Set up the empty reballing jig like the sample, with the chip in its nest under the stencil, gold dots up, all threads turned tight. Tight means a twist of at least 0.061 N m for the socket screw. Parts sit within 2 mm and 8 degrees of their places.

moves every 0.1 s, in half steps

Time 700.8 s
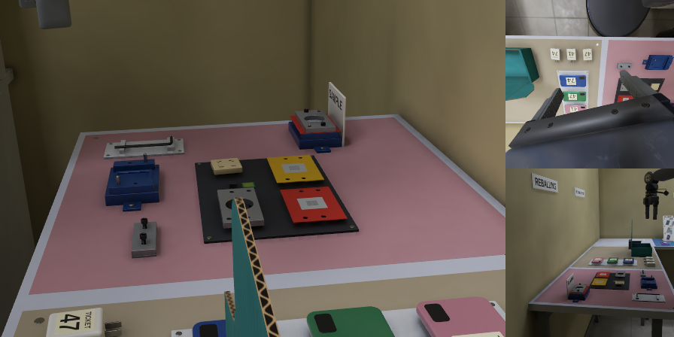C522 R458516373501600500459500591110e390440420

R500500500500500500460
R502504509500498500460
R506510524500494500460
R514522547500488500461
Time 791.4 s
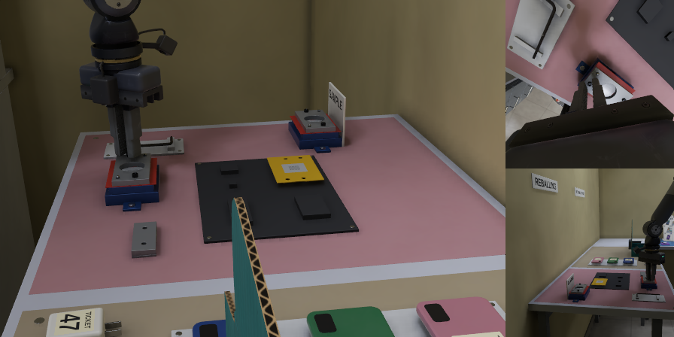C522 R452581470501600501592499462013e414449451

R500500500500382500500
R499500498499382498500
R499500498499382498500
R500498500500382500500
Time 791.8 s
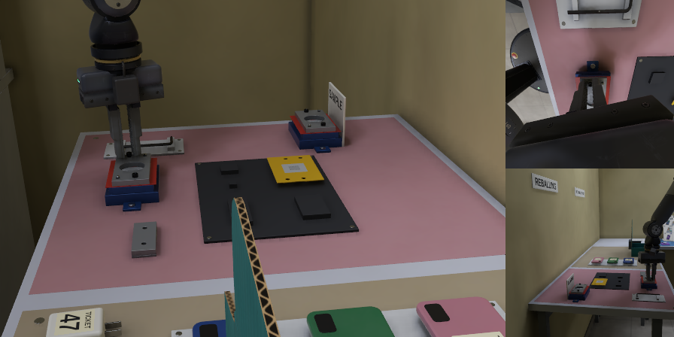C522 R452581470501600501588498548013e414449451

R500498500498382501500
R499500498499382498500
R499500498500382500500
R499500498500382500500
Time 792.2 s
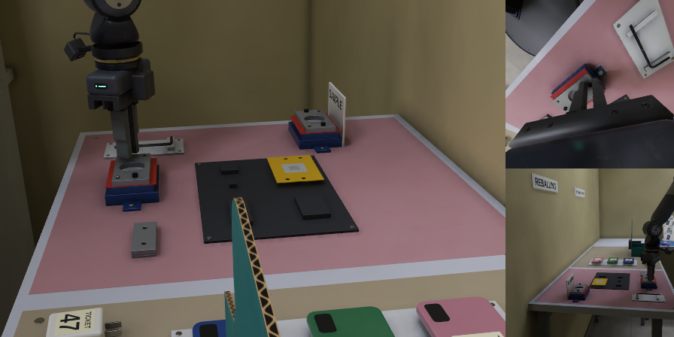C522 R452581470501600501518499598013e414449451

R500500500500384500500
R499500498499380498500
R499498498499382498500
R499498498500382500500
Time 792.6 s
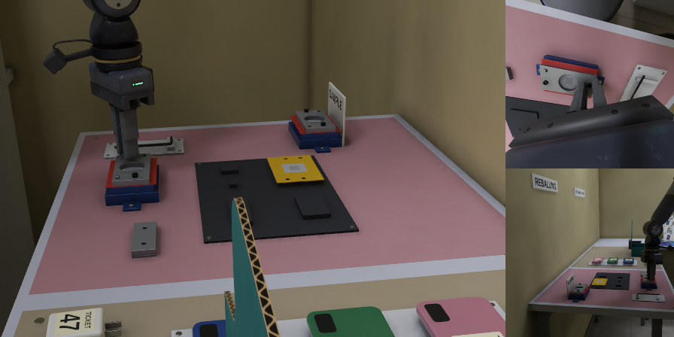C522 R452581470501600501434500575013e414449451

R502500499500384500500
R502500499499382498500
R499498498499382498500
R499498498499382498500
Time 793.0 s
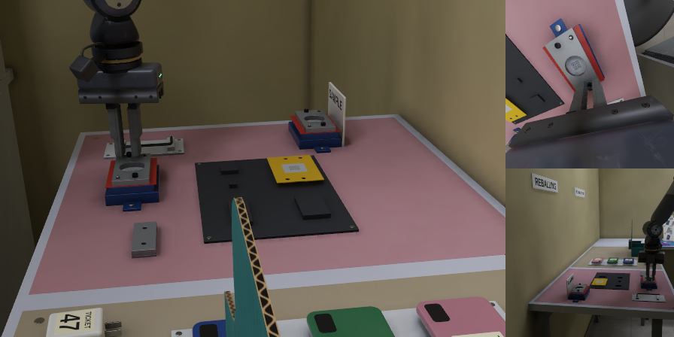C522 R452581470501600501400501496013e414449451

R499500498500382500500
R500500500498380501500
R500500500499382498500
R499500498499382498500
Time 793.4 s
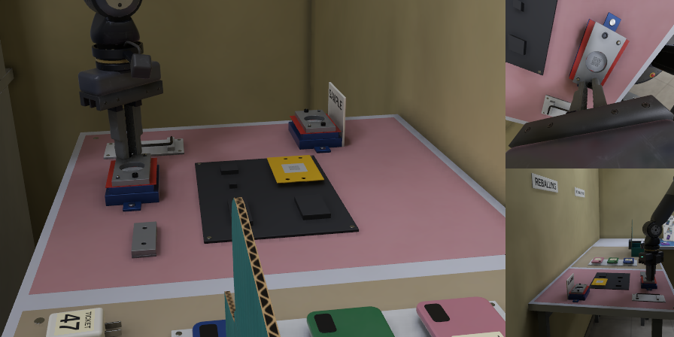C522 R452582470501600501441502419013e414449451

R499498498500398500487
R500498500500482500500
R499500498500570500500
R499500498500610500500
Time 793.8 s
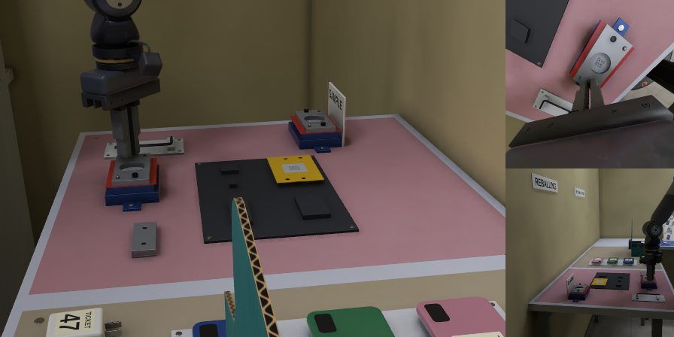C522 R452581470501600501437501423007e414449451

R499500498501618502500
R499500498501618502500
R499500498500618500500
R498500497500620500500
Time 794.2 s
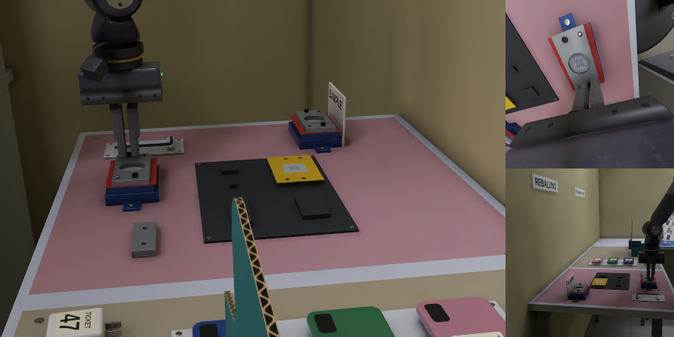C522 R452581470501600501400501502007e414449451

R498500497500620500500
R498500497501618502500
R498500497501616502500
R498500497500618500500
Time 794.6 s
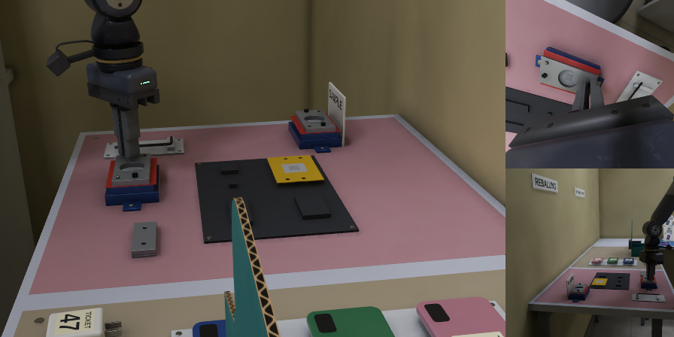C522 R452581470501600501439500579007e414449451

R498500497500618500500
R496500498501618502500
R496500498501618502500
R497498500501616502500
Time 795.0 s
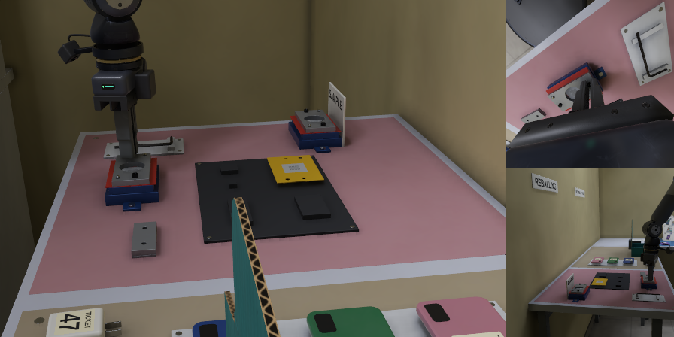C522 R452581470501600501523499597007e414449451

R497498500501618502500
R497498500501618502500
R497498500500620500500
R497498500502618499500
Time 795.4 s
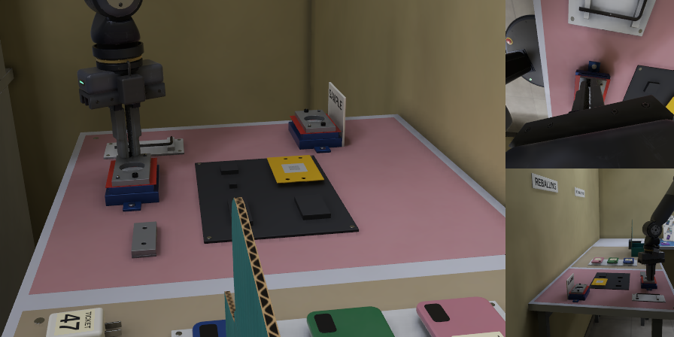C522 R452581470501600500591499542007e414449451

R497498500503620500500
R497498500503618500500
R499498498501616502500
R499498498501618502500
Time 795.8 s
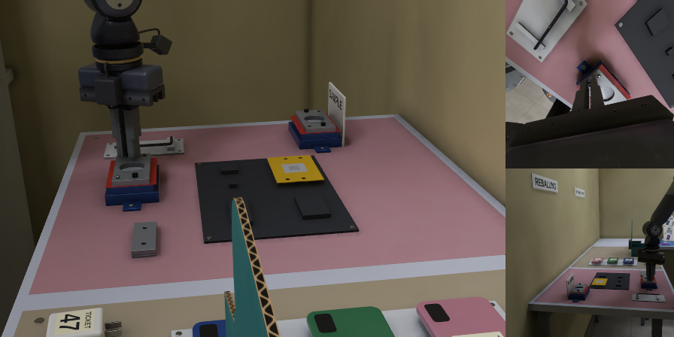C522 R452581470501600501590500455007e414449451

R499498498500610500500
R499498498500568500500
hold
hold
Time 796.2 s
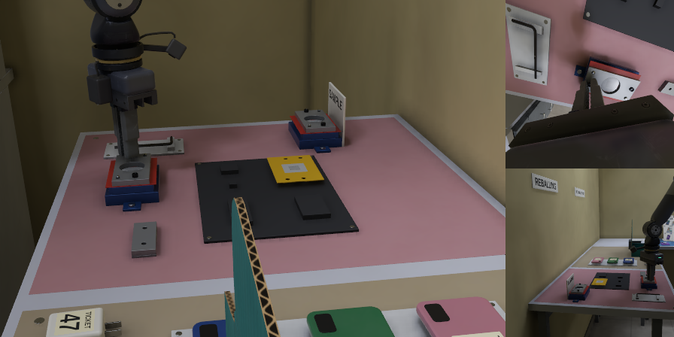C522 R452582470501600501564500423007e414449451

R499498498500500500500
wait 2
R499498498500450500510
R499498498500400500506
R499498498500382500500
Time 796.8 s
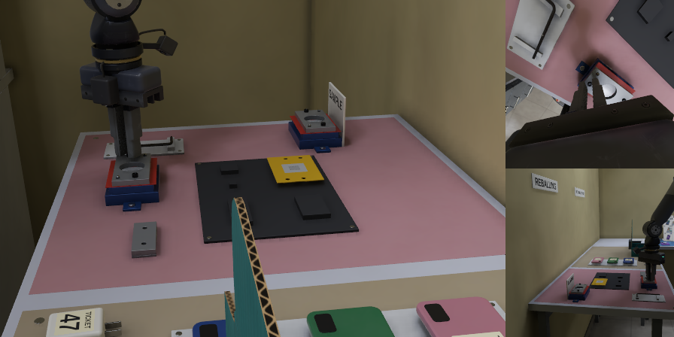C522 R452581470501600501592499462013e414449451

R500500500499382498500
R500500500499384498500
R499500498500380500500
R499498498500382500500
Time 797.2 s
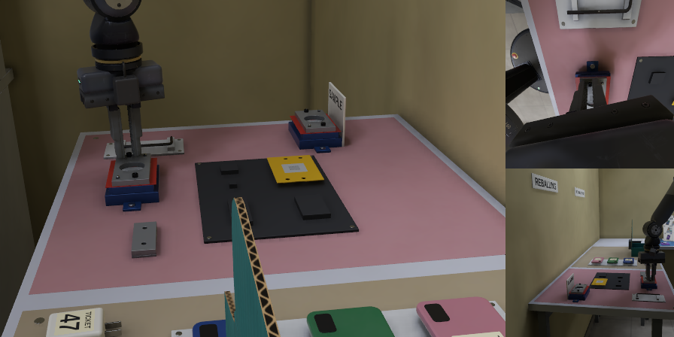C522 R452581470501600501593498538013e414449451

R499498498500382500500
R500500500499382498500
R500500500499382498500
R499500498498380501500
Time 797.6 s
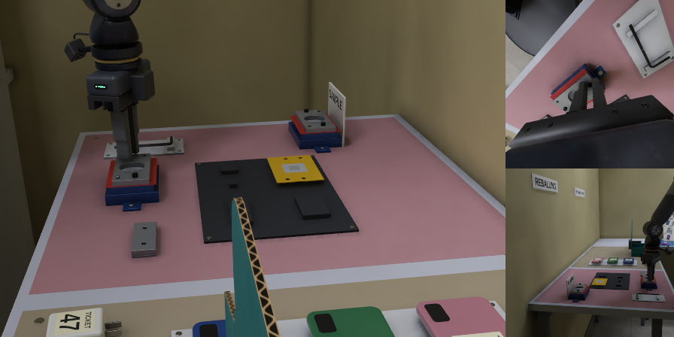C522 R452581470501600501517499599013e414449451

R499500498498382501500
R499500498500384500500
R499498498500384500500
R500498500499382498500
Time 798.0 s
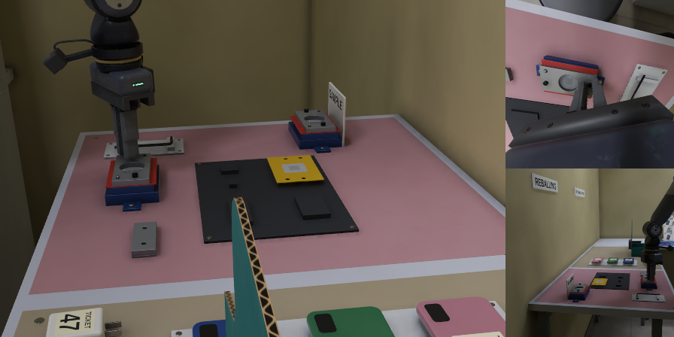C522 R452581470501600501434500575013e414449451

R500500500499382498500
R499500498500384500500
R500498497500382500500
R500498497500380500500
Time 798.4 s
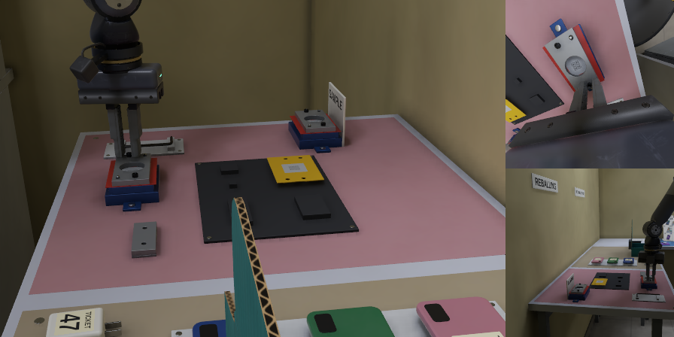C522 R452581470501600501400501495013e414449451

R500500500499384498500
R500500500499382498500
R499500498500382500500
R499498498500384500500
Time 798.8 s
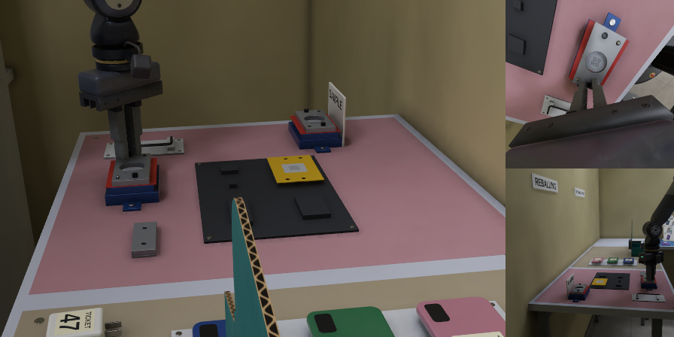C522 R452582470501600501441502419013e414449451

R499498498499398498487
R499500498500480500500
R499500498500572500500
R499500498500612500500
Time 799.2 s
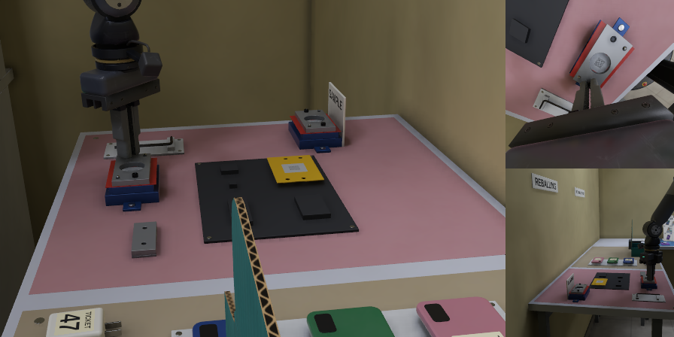C522 R452581470502600501436502423007e414449451

R499500498501618502500
R499500498501618502500
R499500498500618500500
R498500497500618500500
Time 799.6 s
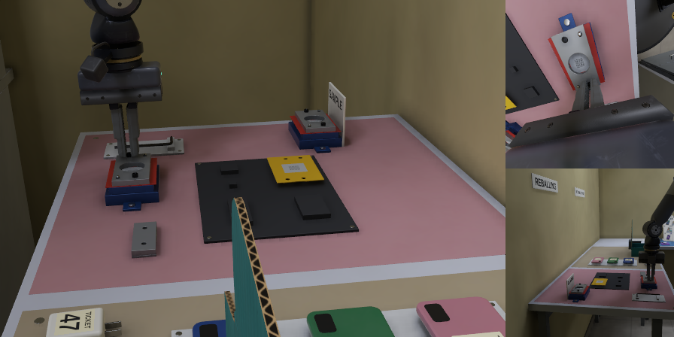C522 R452581470502600501400502502006e414449451

R498500497501618502500
R498500497501616502500
R498500497501616502500
R498500497500618500500
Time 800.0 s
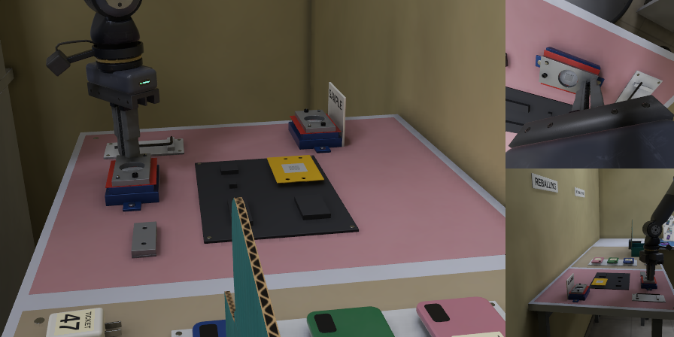C522 R452581470501600501438500579006e414449451

R498500497500618500500
R498500497501618502500
R496500498501618502500
R496500498501618502500
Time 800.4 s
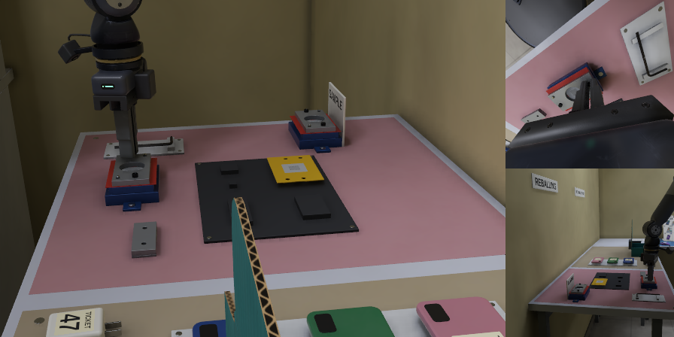C522 R452581470501600501523499597006e414449451

R497500500501616502500
R497500500501618502500
R497500500500620500500
R497500500500620500500
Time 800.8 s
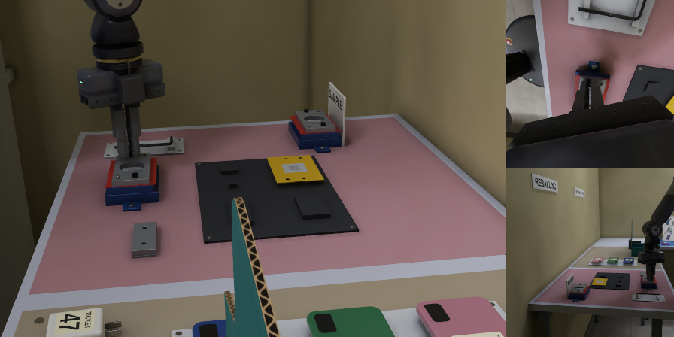C522 R452581470501600500590499543006e414449451

R497500500503618500500
R497500500503618500500
R499500498501620502500
R499500498501618502500
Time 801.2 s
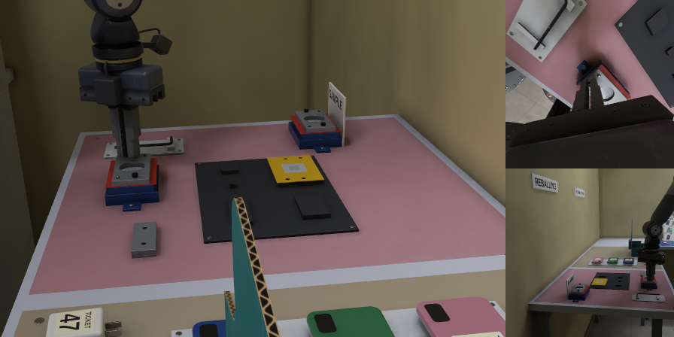C522 R452581470501600501590500456006e414449451

R499500498500608500500
R499500498500570500500
hold
R499500498500504500500
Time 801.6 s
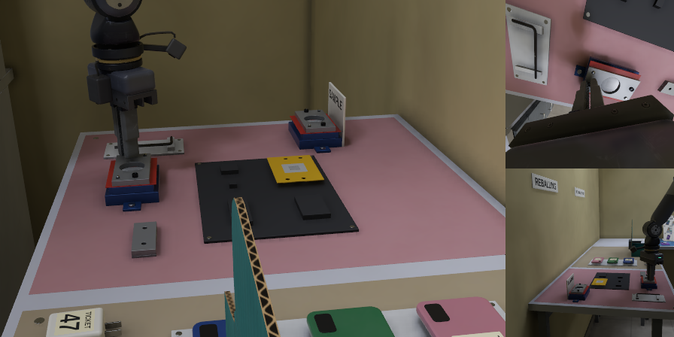C522 R452581470501600501564500423006e414449451

hold
hold
R499500498500450500510
R499500498500400500506
R499500498500384500500
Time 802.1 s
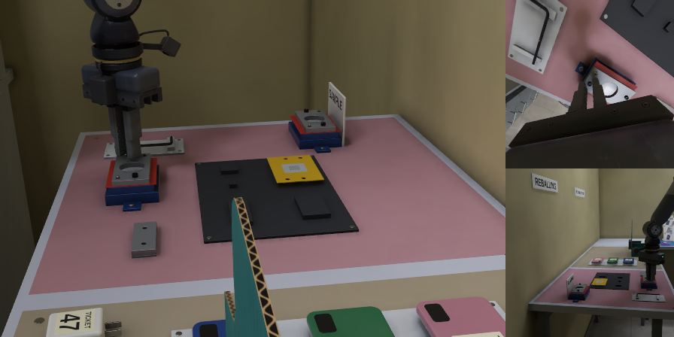C522 R452581470501600501588500452016e414449451

R500500500500384500500
R500498500499382498500
R500498500499382498500
R499500498500382500500
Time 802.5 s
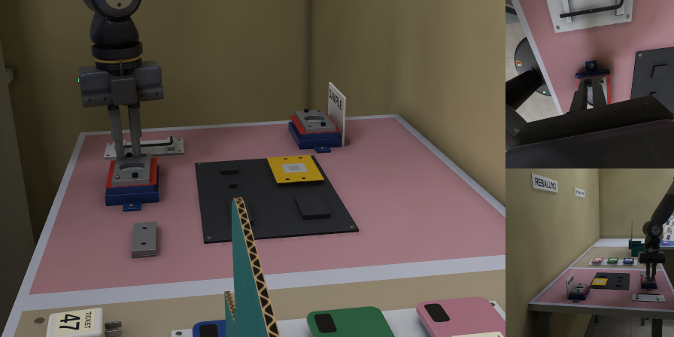C522 R452581470501600501592498538012e414449451

R499500498500384500500
R499500498500382500500
R500498500500382500500
R502498499499382498500
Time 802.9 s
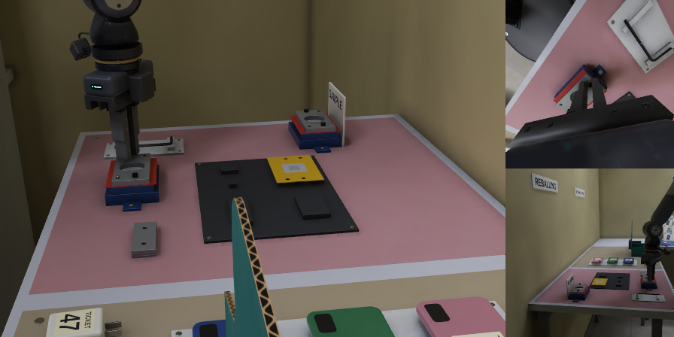C522 R452582470501600501528499596012e414449451

R500500497499384498500
R499500498500380500500
R500500500500382500500
R500498500499384498500
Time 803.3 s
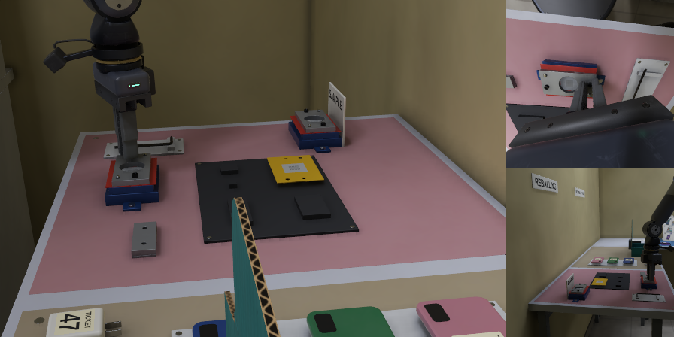C522 R452582470501600501443499582012e414449451

R499498498499382498500
R499500498498382501500
R499500498498384501500
R500500500499382498500
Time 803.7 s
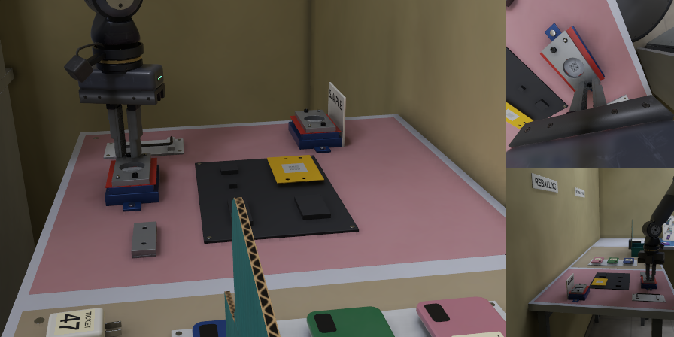C522 R452582470501600501400501507012e414449451

R499498498499382498500
R499498498500382500500
R499500498500380500500
R499500498500384500500
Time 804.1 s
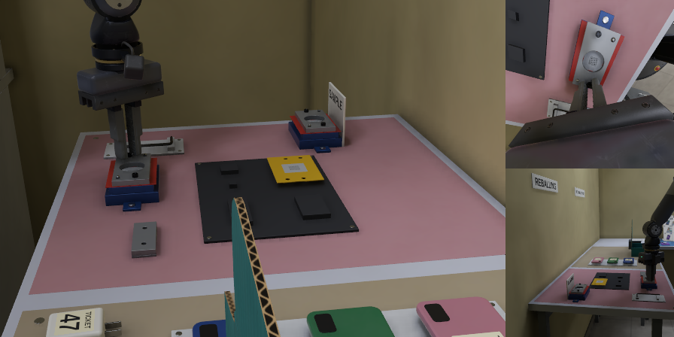C522 R452582470501600501433501426012e414449451

R500500500500398500488
R500498500500482500500
R499498498500570500500
R499498498500610500500
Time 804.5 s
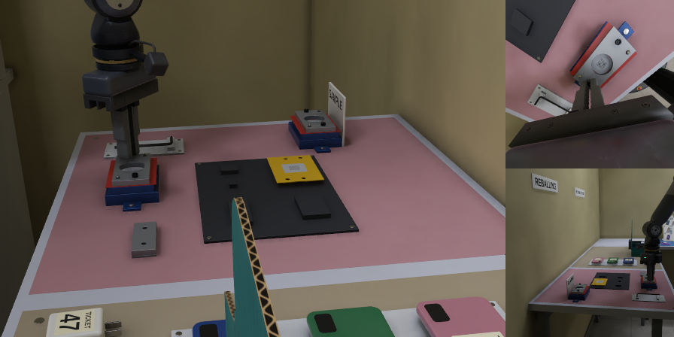C522 R452582470501600501445501416007e414449451

R499498498500618500500
R499498498500618500500
R498498497500616500500
R498498497503618500500
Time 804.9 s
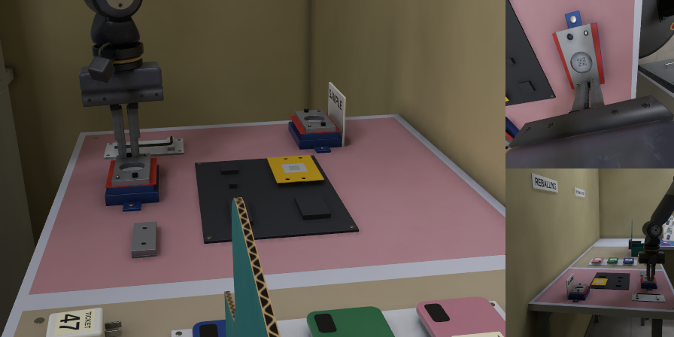C522 R452582470501600501401501490007e414449451

R498498497503618500500
R498498497501618502500
R498498497500618503500
R498498497500620503500
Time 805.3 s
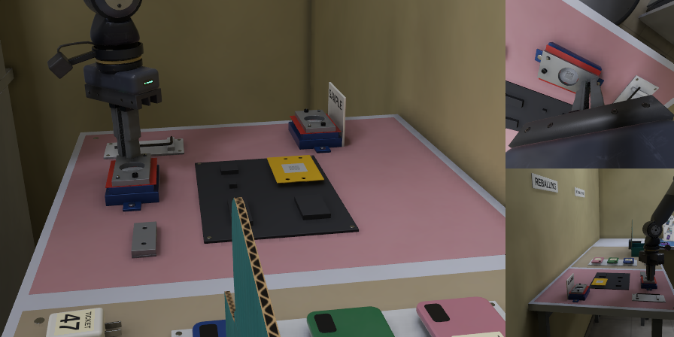C522 R452582470501600501431500572007e414449451

R498498497500616500500
R496498498500618500500
R496498498501618502500
R496498498501616502500
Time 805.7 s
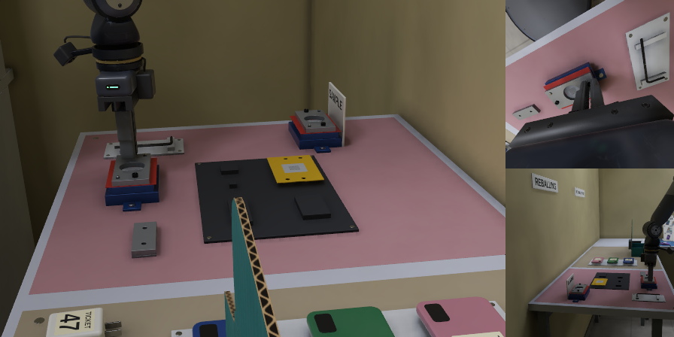C522 R452582470502600501512499599007e414449451

R496498498501618502500
R496498498501620502500
R497498500501618502500
R497498500501616502500
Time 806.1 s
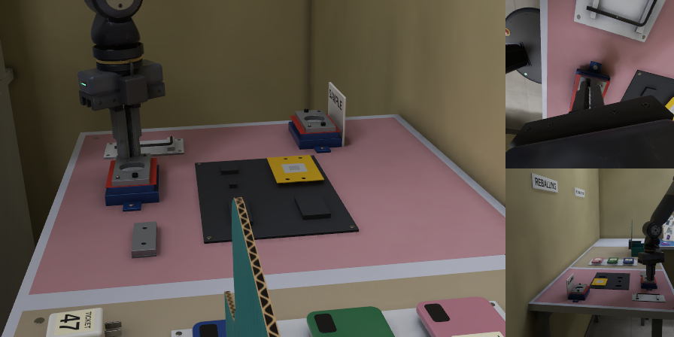C522 R452582470501600501586499552007e414449451

R497498500500616500500
R497498500500620500500
R499498498502618499500
R498498497503620500500
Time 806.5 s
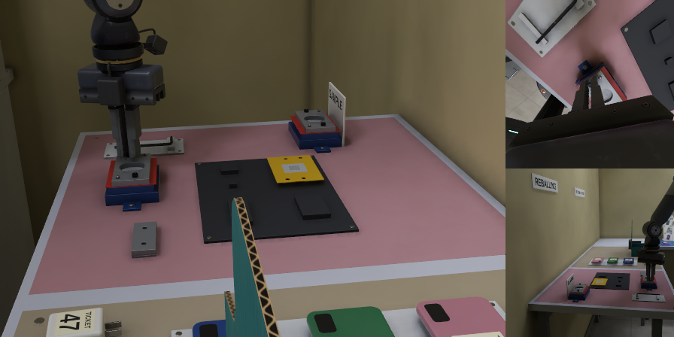C522 R452582470502600501594499466008e414449451

R499498498501608502500
R497498500500568500500
hold
hold
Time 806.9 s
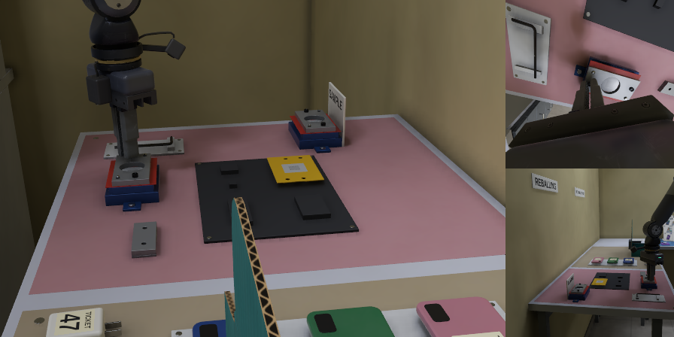C522 R452582470502600501564499423007e414449451

hold
R500500500500450500510
R500500500500400500506
R499500498498384501500
